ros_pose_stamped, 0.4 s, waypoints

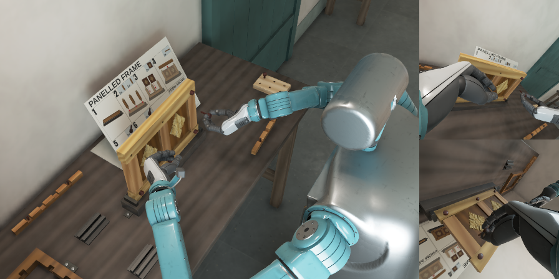R 552 -81 207, 96 -15 -24, 7 94 -32, 6, tips 16 37 124, 24 57 125, 6 58 124. L 530 142 253, 0 -93 -38, -100 -1 4, 4, tips 16 -37 125, 21 -56 125, 4 -57 125. Base. Camera 25 758 1239, 35 -55 -76, -85 -53 0
right_pose: {position: {x: 0.5521, y: -0.0808, z: 0.2069}, orientation: {x: -0.070, y: 0.785, z: -0.151, w: 0.597}}
right_gripper: {position: 0.0056}
right_thumb: {thumb_x: 0.0155, thumb_y: 0.0368, thumb_z: 0.1238}
right_index: {index_x: 0.0242, index_y: 0.0566, index_z: 0.1251}
right_middle: {middle_x: 0.0058, middle_y: 0.0583, middle_z: 0.1244}
left_pose: {position: {x: 0.5298, y: 0.1419, z: 0.2533}, orientation: {x: 0.597, y: -0.576, z: 0.386, w: 0.403}}
left_gripper: {position: 0.0041}
left_thumb: {thumb_x: 0.0156, thumb_y: -0.0372, thumb_z: 0.1247}
left_index: {index_x: 0.0210, index_y: -0.0561, index_z: 0.1252}
left_middle: {middle_x: 0.0042, middle_y: -0.0565, middle_z: 0.1253}
base: {forward: 0.0000, left: 0.0000, turn_left: 0.000}

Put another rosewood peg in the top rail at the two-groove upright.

right_pose: {position: {x: 0.5515, y: 0.0136, z: 0.2369}, orientation: {x: -0.184, y: 0.711, z: -0.192, w: 0.651}}
right_gripper: {position: 0.0000}
right_thumb: {thumb_x: 0.0160, thumb_y: 0.0507, thumb_z: 0.1188}
right_index: {index_x: 0.0224, index_y: 0.0493, index_z: 0.1224}
right_middle: {middle_x: 0.0056, middle_y: 0.0510, middle_z: 0.1210}
left_pose: {position: {x: 0.5297, y: 0.1418, z: 0.2535}, orientation: {x: 0.597, y: -0.576, z: 0.386, w: 0.403}}
left_gripper: {position: 0.0055}
left_thumb: {thumb_x: 0.0152, thumb_y: -0.0377, thumb_z: 0.1244}
left_index: {index_x: 0.0209, index_y: -0.0569, index_z: 0.1252}
left_middle: {middle_x: 0.0042, middle_y: -0.0568, middle_z: 0.1254}
base: {forward: 0.0004, left: -0.0002, turn_left: 0.000}
